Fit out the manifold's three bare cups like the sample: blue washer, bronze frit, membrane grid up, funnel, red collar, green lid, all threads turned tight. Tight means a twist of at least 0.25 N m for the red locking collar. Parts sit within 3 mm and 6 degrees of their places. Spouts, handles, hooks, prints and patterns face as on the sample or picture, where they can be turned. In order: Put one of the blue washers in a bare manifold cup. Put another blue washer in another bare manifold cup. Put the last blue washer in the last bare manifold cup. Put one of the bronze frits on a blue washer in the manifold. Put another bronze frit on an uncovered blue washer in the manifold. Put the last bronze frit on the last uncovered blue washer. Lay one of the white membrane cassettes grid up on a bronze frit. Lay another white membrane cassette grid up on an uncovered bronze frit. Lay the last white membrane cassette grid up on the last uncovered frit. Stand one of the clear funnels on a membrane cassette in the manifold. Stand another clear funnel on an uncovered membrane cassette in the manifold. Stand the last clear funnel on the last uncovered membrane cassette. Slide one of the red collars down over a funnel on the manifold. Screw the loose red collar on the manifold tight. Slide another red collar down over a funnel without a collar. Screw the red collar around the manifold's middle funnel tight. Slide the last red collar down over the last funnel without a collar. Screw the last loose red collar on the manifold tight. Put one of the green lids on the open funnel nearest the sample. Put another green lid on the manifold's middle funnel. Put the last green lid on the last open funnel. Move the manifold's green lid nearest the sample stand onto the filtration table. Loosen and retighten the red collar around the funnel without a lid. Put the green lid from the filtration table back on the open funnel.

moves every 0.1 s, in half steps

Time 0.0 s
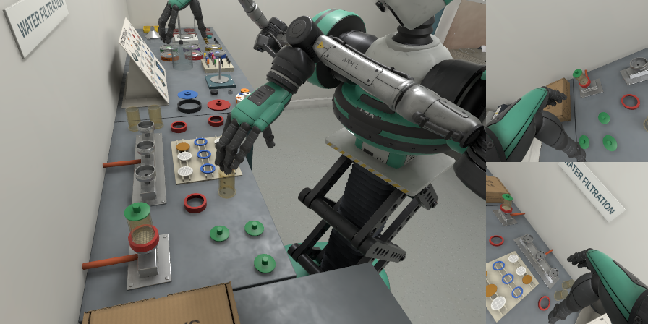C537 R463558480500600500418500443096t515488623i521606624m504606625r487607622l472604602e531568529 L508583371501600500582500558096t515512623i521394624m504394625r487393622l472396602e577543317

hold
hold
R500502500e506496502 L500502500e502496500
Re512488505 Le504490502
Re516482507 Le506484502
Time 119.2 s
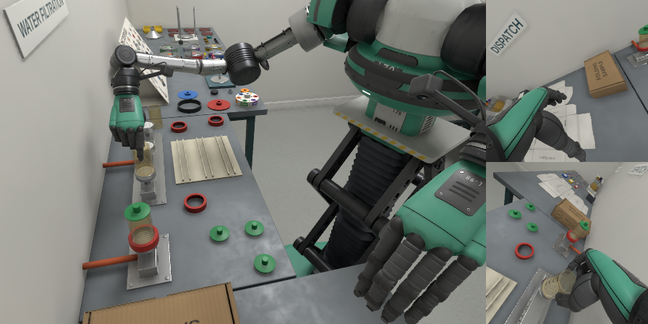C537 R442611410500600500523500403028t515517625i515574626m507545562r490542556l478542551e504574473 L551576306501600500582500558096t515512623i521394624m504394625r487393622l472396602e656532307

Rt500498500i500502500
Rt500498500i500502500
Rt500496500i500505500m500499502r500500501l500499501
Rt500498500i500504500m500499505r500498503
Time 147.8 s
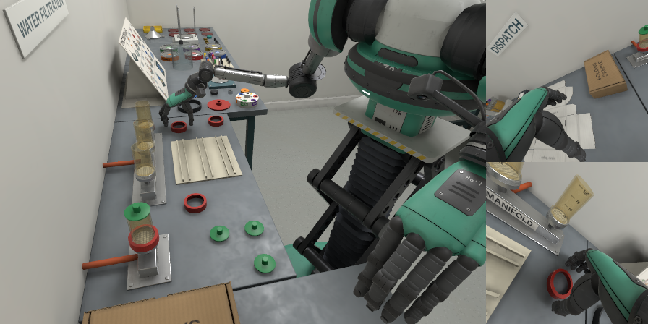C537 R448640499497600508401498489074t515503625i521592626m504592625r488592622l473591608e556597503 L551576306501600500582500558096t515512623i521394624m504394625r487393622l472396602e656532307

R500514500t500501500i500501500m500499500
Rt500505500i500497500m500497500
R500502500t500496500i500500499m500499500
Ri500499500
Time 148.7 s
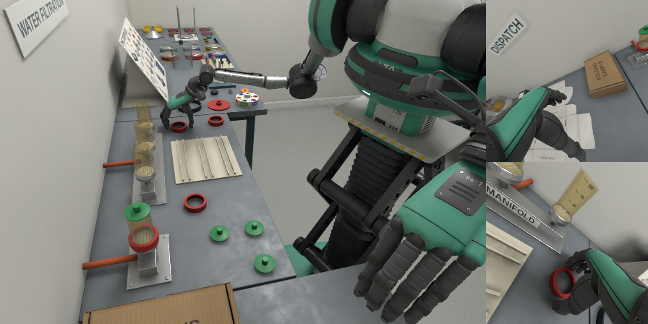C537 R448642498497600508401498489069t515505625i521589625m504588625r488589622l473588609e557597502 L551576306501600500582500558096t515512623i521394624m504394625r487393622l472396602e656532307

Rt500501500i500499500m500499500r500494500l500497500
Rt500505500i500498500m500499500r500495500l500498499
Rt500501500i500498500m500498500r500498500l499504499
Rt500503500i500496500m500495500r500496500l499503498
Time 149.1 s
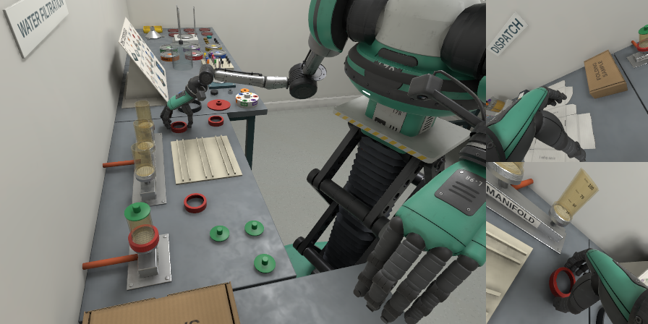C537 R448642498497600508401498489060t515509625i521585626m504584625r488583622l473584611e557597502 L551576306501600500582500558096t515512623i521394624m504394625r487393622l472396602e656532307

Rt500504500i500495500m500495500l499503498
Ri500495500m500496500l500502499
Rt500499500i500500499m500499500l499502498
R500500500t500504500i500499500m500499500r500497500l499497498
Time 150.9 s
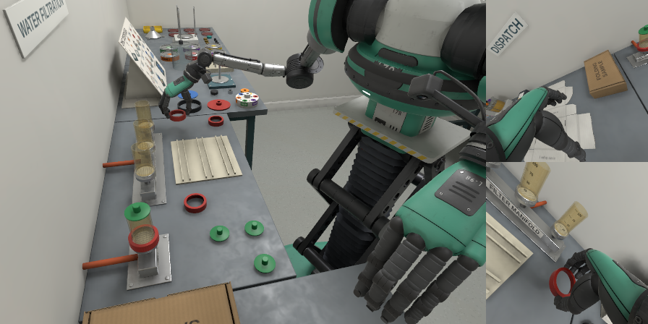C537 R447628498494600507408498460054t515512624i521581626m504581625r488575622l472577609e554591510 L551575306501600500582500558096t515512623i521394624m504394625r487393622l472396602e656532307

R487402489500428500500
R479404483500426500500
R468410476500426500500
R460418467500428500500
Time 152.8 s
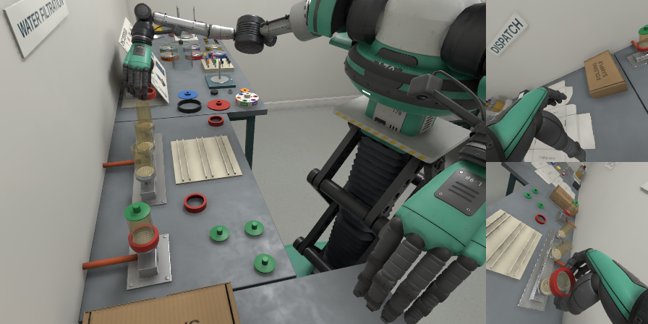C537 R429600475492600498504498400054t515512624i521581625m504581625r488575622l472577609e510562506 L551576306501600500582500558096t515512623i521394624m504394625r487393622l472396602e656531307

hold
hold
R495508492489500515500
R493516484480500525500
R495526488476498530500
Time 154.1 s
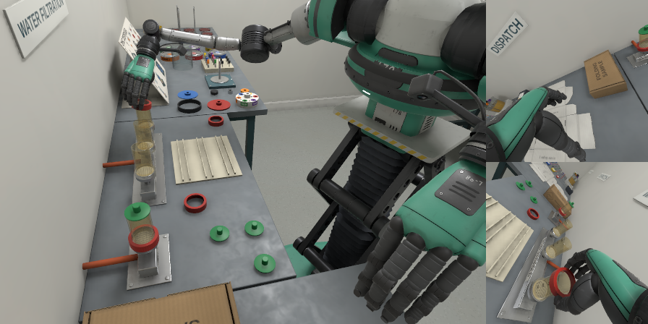C537 R426607471478597486506487401054t515512624i521581625m504581625r488575622l472577609e514568505 L551575306501600500582500558096t515512623i521394624m504394625r487393622l472396602e656531307

R496506498521502483500
R498516500513502487500
R500526500507500492500
R502538500
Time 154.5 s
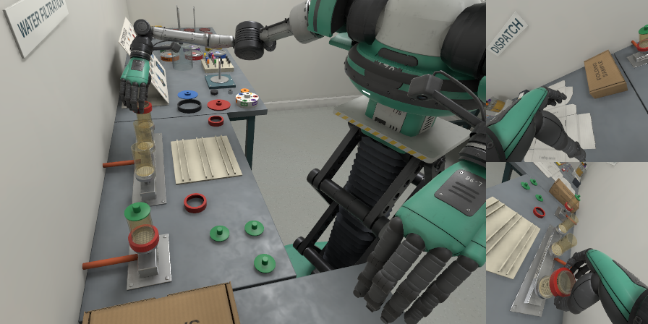C537 R426610471488599496505497400054t514512625i521581625m504581625r488575622l472577609e509566502 L551576306501600500582500558096t515512623i521394624m504394625r487393622l472396602e656531307

R500546500
R498548500502500498500
R498542500502500496500
R500532500500500496500
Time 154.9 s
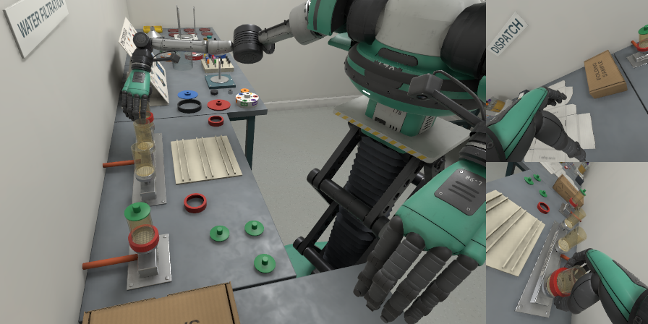C537 R426620471490599498505498400054t514512625i521581625m504581625r488575622l472577609e508567498 L551576306501600500582500558096t515512623i521394624m504394625r487393622l472396602e656531307

R500524500
R500518500
R500512500
hold
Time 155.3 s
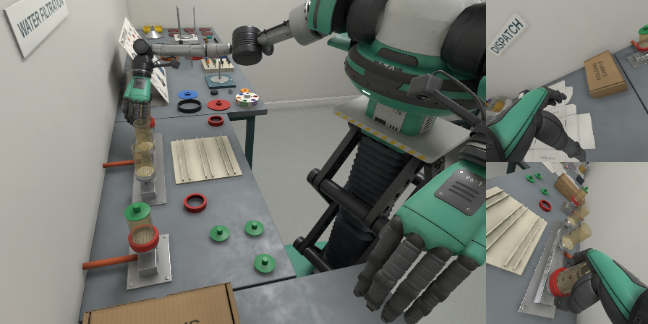C537 R426624471491600497505498400054t514511625i521581625m504580625r488575622l472577609e508568496 L551575306501600500582500558096t515512623i521394624m504394625r487393622l472396602e656531307

hold
hold
R498502500500506500500t501511499i500494500
R500502500500518500500t502515498i500493500m501496499
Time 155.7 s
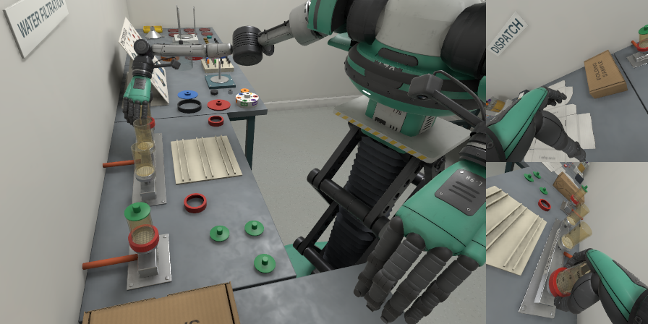C537 R426624471491600497502497400054t515511625i521581625m504580625r488575622l472577609e508568497 L551576306501600500582500558096t515512623i521394624m504394625r487393622l472396602e656531307

R500502498500548500500t502516498
R500502496500578498500i499491499m500495499r500499500l500499500
R502502494500600500500
R501502490500608500500t501516498e575540541
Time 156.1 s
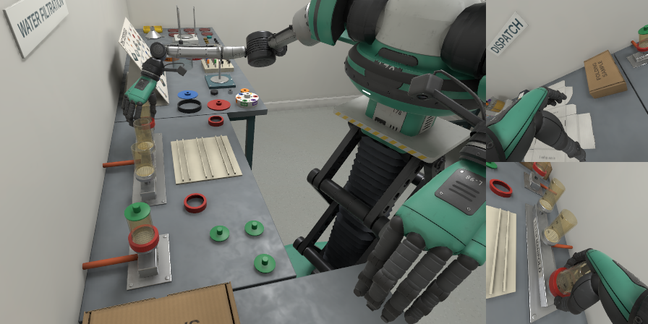C537 R426624471491600503449498414053t514512624i521580625m503580625r488574622l472576609e519573507 L551575306501600500582500558096t515512623i521394624m504394625r487393622l472396602e656531307

R499500490498610500500e564558502
R497500492498612500500e547562477
R496500494500614502500t505517499i500493500e528552462
R496498494500614502500
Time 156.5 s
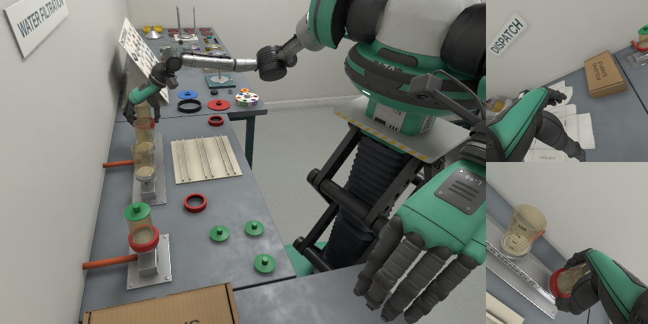C537 R426624471496600508403498474054t512511624i521580625m503580625r488574622l472576609e529584506 L551575306501600500582500558096t515512623i521394624m504394625r487393622l472396602e656532307

R496498494500616502500
R494498496500616502500
R492498497500616500500t506515498
R492498499500616500500
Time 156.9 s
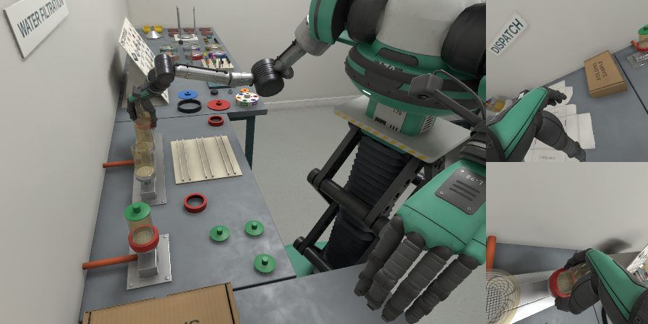C537 R426624471503600508414498551054t513511624i521580625m503580625r488574622l472576609e525590490 L551575306501600500582500558096t515512623i521394624m504394625r487393622l472396602e656531307

R492498499500616500500i499494499m501496499
R492496501500614502500t506515499
R494496498500588502500
R496496498502544500500
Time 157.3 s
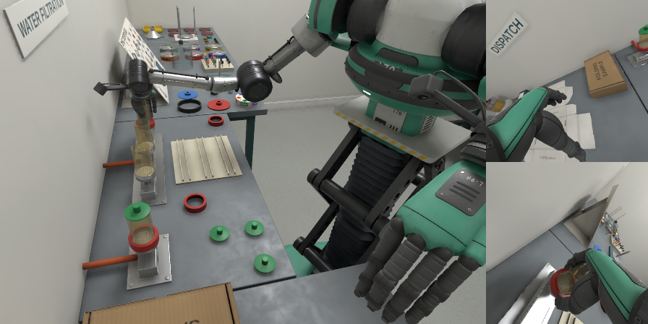C537 R425624471507600505465498594054t514512624i520580625m503581625r488574622l472576609e513586470 L551576306501600500582500558096t515512623i521394624m504394625r487393622l472396602e656531307

hold
hold
R496496498i500492500
Rt502507500i500496500m500497500
Rt499500500i500500499m500501500
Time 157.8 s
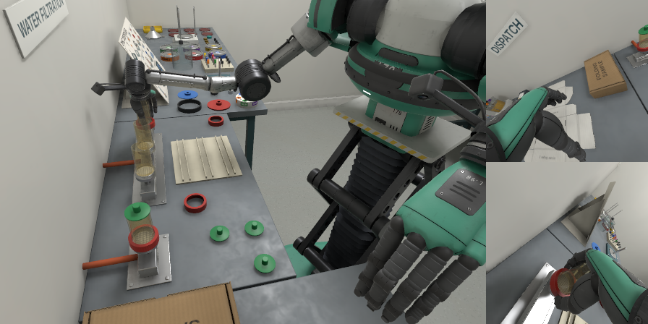C537 R425624471508600505466498594055t514512624i520581625m503581625r488574622l472576609e512585469 L551575306501600500582500558096t515512623i521394624m504394625r487393622l472396602e656531307

R496494498500496502500t500499500i500501500r500501500l500501500
R498492498500484502500t500498500i500502500m500502500r500502500l500502500
R500494498500448500500t501498500i500502500m500502500r500503500l500503500e531524550
R504500500500408500500t500497500i500503500m500503500r500504500l500504500
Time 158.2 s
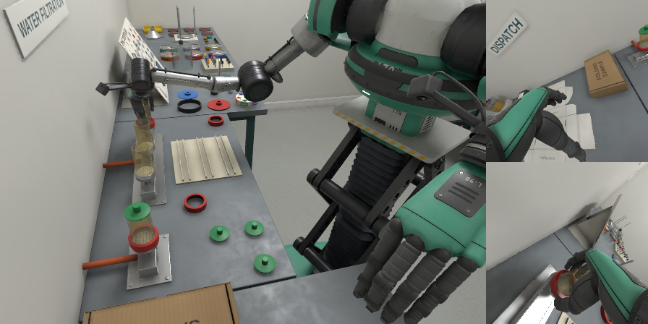C537 R425623470506600507445497583059t514509624i520583625m503584625r488577622l472579609e514587473 L551576306501600500582499558096t515512623i521394624m504394625r487393622l472396602e656531307

R506502500500386500500t500495500i500504500m500504500r500510500l500509500
R506500500500382500500t500497500m501503500r500510500l501509501
R506498498500382500500
R506500498500382500500t501500500l501501500
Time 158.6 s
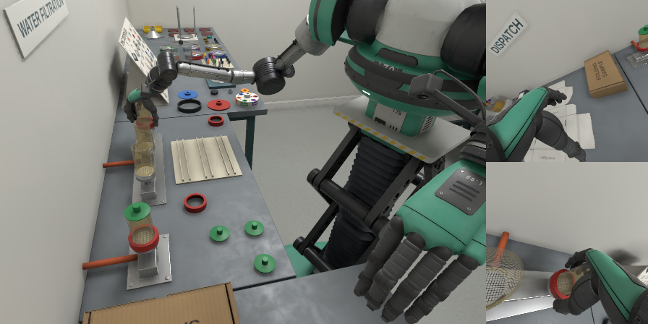C537 R426623470500600509401498516066t514506624i520587625m504587625r488587622l473588609e526590493 L551575306501600500582500558096t515512623i521394624m504394625r487393622l472396602e656532307

R504500500500384500500i501501500l500501500
R504500502500384500500
R504498504498386500500
R502498506496388500500
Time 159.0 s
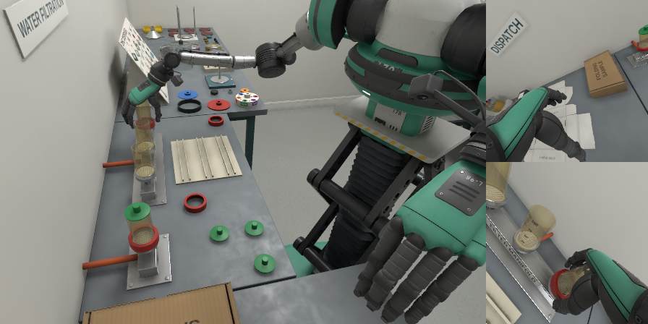C537 R427624470494600507420499441066t515506624i521587625m504587625r488587622l473590609e528582507 L551575306501600500582500558096t515512623i521394624m504394625r487393622l472396602e656532307

R501496508496388500500
R501498508498386500500
R498498506498394502500
R498502504498404500500
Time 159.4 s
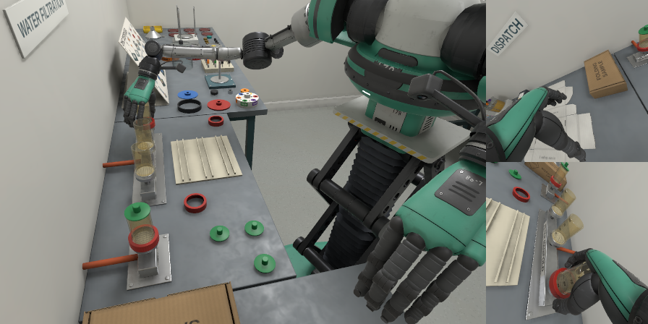C537 R426624471491600500482498402066t515506624i521587625m504587625r488587622l473589609e516574504 L551576306501600500582500558096t515512623i521394624m504394625r487393622l472396602e656532307

R498502504498422500500
R500498502500454500500
R502498502500484500500
hold
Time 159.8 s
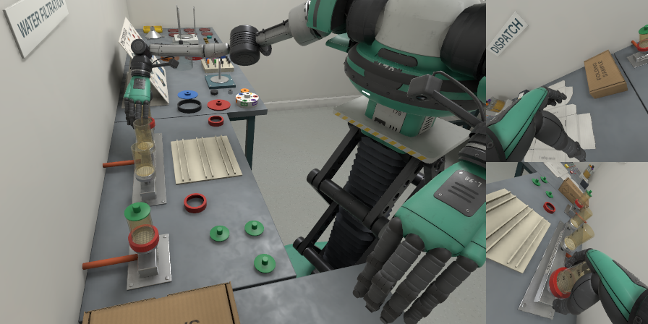C537 R427624471491600497511498401066t515506624i521587625m504587625r488587622l473589609e506567494 L551576306501600500582500558096t515512623i521394624m504394625r487393622l472396602e656532307

hold
hold
Rt500501500i500498500m500499500r500499500
Rt500505500i500494500m500495500r500495500l500496500
R500500500500502500500
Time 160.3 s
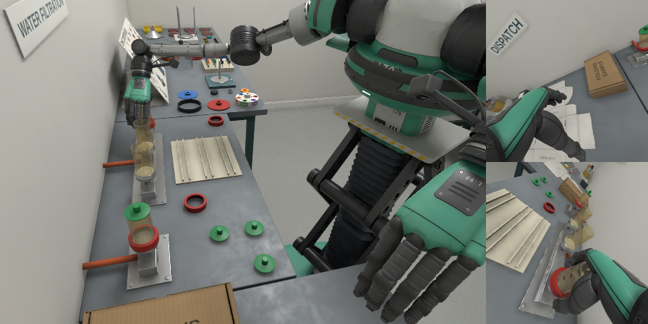C537 R426624471491600497510498401063t515507624i521585625m504586625r488586622l473588610e506567495 L551576306501600500582500558096t515512623i521394624m504394625r487393622l472396602e656532307

Rt500504500i500494500m500495500r500495500l500497500
R500498500500506500500t500504500i500499500m500495500r500495500l500496500
R500500500500514500500t500504500l500496500
R500502496500544500500t500502500i499498500m500499500r500496500l500494500e544536537
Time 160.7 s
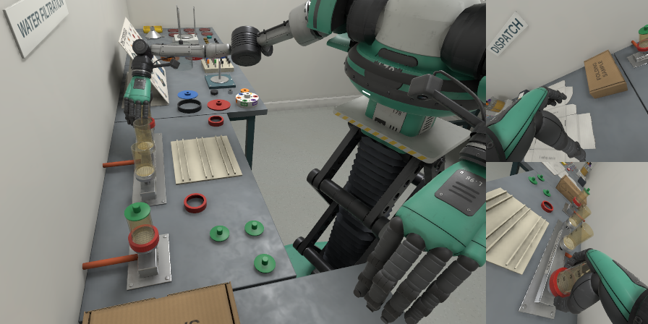C537 R426624471491600497506498400056t515511625i521582625m504581626r488579622l473582609e507568496 L551576306501600500582500558096t515512623i521394624m504394625r487393622l472396602e656532307

R500500496500576500500t501508499i499495500m500499499e573556547
R502500496500598500500t502514499i500492500m500497499
R502498496500608500500t502515499e583548541
R501498492498612500500t502515498i500491499m500495499r500498500l500498500
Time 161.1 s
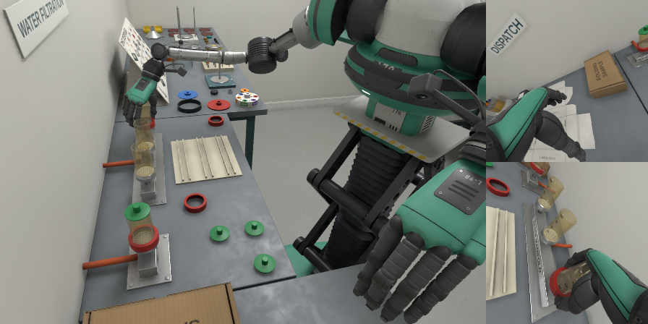C537 R426625471492600504447499415054t514512624i521581625m504581625r488577622l473578609e522579505 L551575306501600500582500558096t515512623i521394624m504394625r487393622l472396602e656531307

R499498492498614502500i499490499m500494499r500497500e552542503
R497500492500614502500t504514498e533544476
R496498494500614502500e513546449
R496498494500616500500
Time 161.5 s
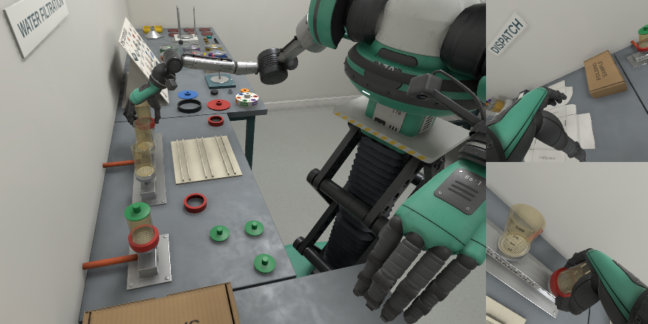C537 R426625471496600508402498478053t513512624i521581625m504580625r488574622l473577609e530587502 L551575306501600500582500558096t515512623i521394624m504394625r487393622l472396602e656532307

R494498496500618500500
R494498496500618500500
R494496496502618500500
R494496498502616500500t504516499i500492499m500496500
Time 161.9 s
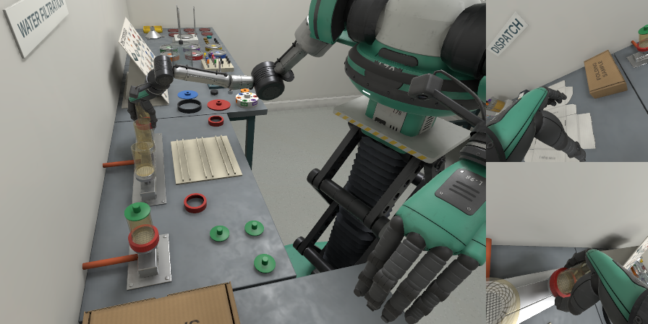C537 R426625471503600507417498556053t514512624i521580625m504580625r488574622l473577609e524592484 L551575306501600500582500558096t515512623i521394624m504394625r487393622l472396602e656532307

R494496500502616500500
R494496498502592500500
R496496496502550498500t505515499m500497500
Ri500493500m500497499
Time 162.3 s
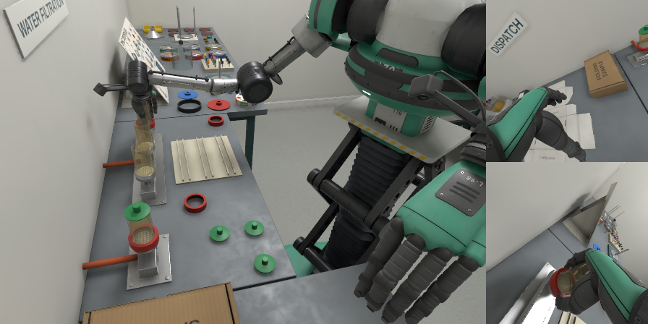C537 R426625471507600505465498594053t513512624i521580625m503580626r488574622l473577609e513586468 L551576306501600500582500558096t515512623i521394624m504394625r487393622l472396602e656532307

Rt506513499
hold
Rt503507500i500496500m500498500
R496496496500498500500t499500500i500500499m500500501
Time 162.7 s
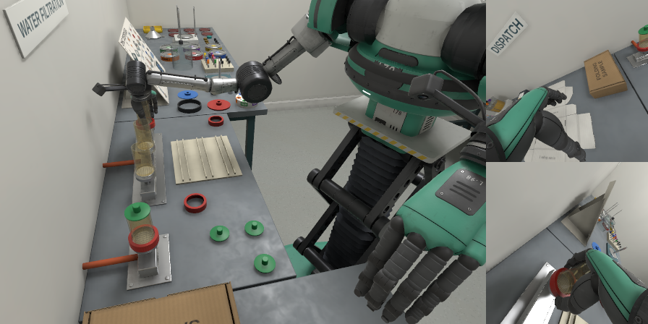C537 R426625471507600505466498594054t513511624i521581626m503580626r488574622l473577609e513586468 L551575306501600500582500558096t515512623i521394624m504394625r487393622l472396602e656532307

R496496498500496500500t499499500i500501500m500501500r500501500l500501500
R496494498500492500500t500499500i500501500m500502500r500502500l500502500
R500494498500466500500t500498500i500502500m500502500r500503500l500503500
R502496496500426500500t500498500i500503500m500503500r500504500l500504500e544532565
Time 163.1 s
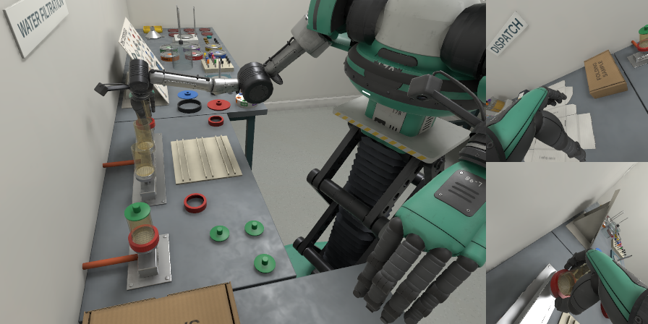C537 R425624470506600506451498587059t513509624i521583625m503583626r488577622l472579609e514587470 L551576306501600500582500558096t515512623i521394624m504394625r487393622l472396602e656532307

R506498498500396500500t501495500i500505500m501505500r500510500l500510500
R506498498500384500500t502497500r500511500l500509500
R506498498500382500500l500506499
R504500498500382500500t501500500m500501499
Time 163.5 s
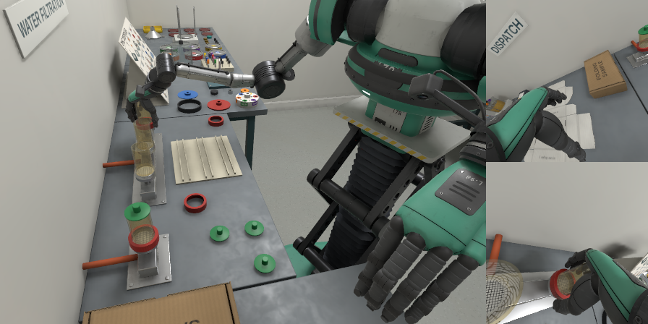C537 R426624470500600509403498526067t514506624i521587626m504587626r488588622l473588610e526592489 L551575306501600500582500558096t515512623i521394624m504394625r487393622l472396602e656532307

R504500498500384500500
R504500500500384500500
R504498504500384500500
R502498506498384500500
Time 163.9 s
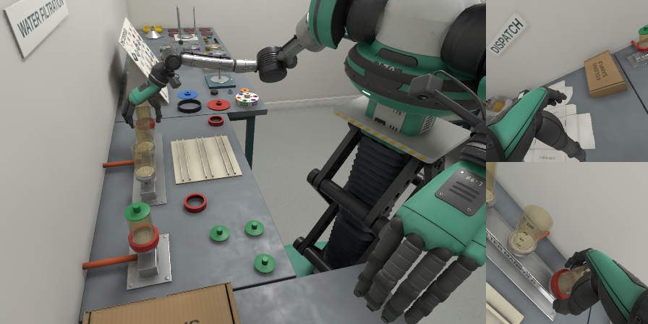C537 R427624470494600508415499448067t515506624i521587626m504588625r488588622l473586610e529585505 L551576306501600500582500558096t515512623i521394624m504394625r487393622l472396602e656532307

R500498506498384500500
R500498506498384500500
R498498506498390500500
R498500506498398500500
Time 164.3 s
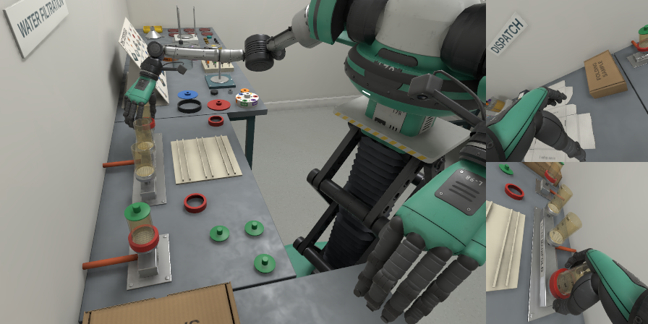C537 R427624471491600501476499403067t515506624i521587626m504588625r488588622l473586610e518575504 L551576306501600500582500558096t515512623i521394624m504394625r487393622l472396602e656532307

R498502506498410500500
R500500504498442500500
hold
hold
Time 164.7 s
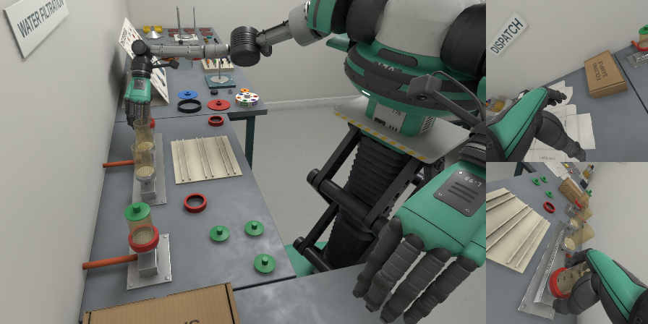C537 R426625471491600497511498401067t515506624i521587626m504588625r488588622l473586610e506568494 L551576306501600500582500558096t515512623i521394624m504394625r487393622l472396602e656532307

R500498502500500500500
hold
R500500500
hold
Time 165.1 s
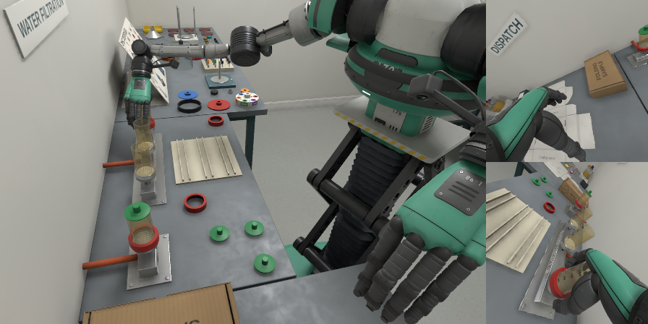C537 R427624471491600496511497401067t515506624i521587626m504588625r488588622l473586610e506568494 L551576306501600500582500558096t515512623i521394624m504394625r487393622l472396602e656532307

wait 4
R500500502
hold
hold
hold
Rt500505500i500496500m500495500r500495500l499500499
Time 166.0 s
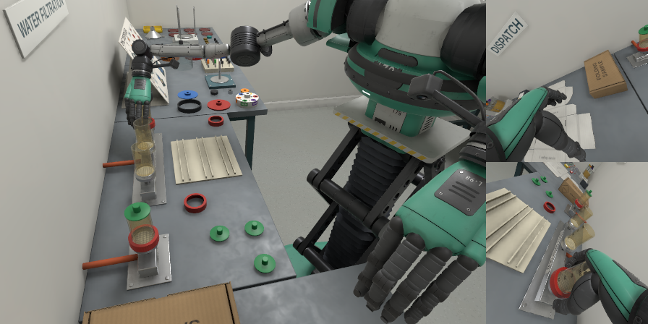C537 R427624471491600496511497401067t515506624i521587626m504588625r488588622l473586610e506568494 L551576306501600500582500558096t515512623i521394624m504394625r487393622l472396602e656532307

Rl499500499
R500498500500502500500t500505500i500496500m500495500r500495500l499501499
Rt500504500i500495500m500495500r500495500l499503498
R502498500500506500500t500504500m500495500l499503498
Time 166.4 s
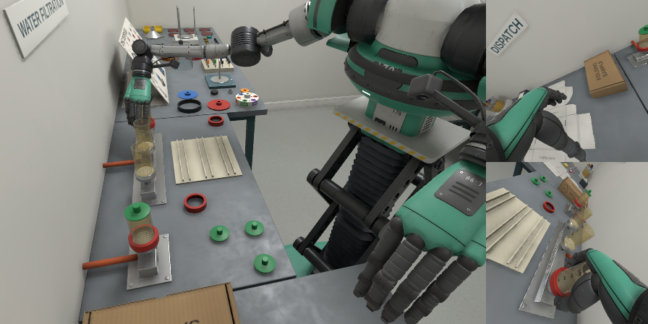C537 R427624471491600497510497400056t515511624i521583626m504582625r488581622l473583611e506568495 L551576306501600500582500558096t515512623i521394624m504394625r487393622l472396602e656532307

R500500500500514500500t501500500i501500500m501500500r500496500l499502498
R500502498500544500500t501506500i500498500m500499500l499497498
R500500496500576500500t501512499i500495500m500498500
R504500496500596498500t501515498i499492499m500496499
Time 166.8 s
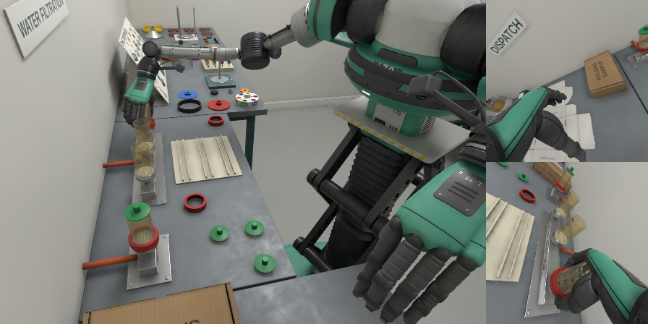C537 R426625471491600501473498404054t514513624i521582626m504582625r488578622l472580609e514573502 L551576306501600500582500558096t515512623i521394624m504394625r487393622l472396602e656532307

R502500494498606500500e579538547
R499500492498610500500t503514498i499490499m500494499r500497500l500498500
R499498492498610502500e551536509
R497500492500612502500e533542484
